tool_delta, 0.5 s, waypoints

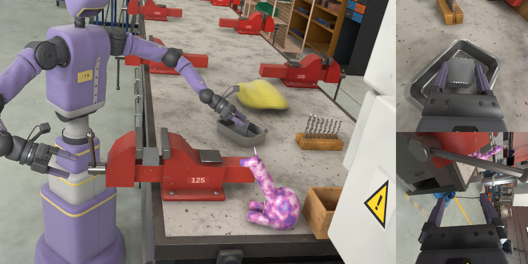R -289 618 900, 92 37 13, 39 -90 -20, 68. L 261 679 1436, 88 41 -25, -27 0 -96, 50. Camera 754, 5 46 88, 99 -11 0

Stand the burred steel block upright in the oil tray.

R500500500500500500500 L500501500500500500518
